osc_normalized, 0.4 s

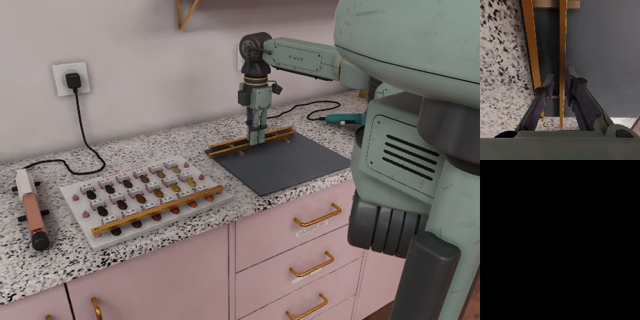R 795 -201 44, 0 1 -100, -100 4 0, 20. Base. Camera 0 416 476, 73 -52 -45, -58 -82 1

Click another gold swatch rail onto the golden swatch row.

[0.022, 0.000, -0.017, 0.000, 0.000, 0.000, 0.67, 0.000, 0.000, 0.000]
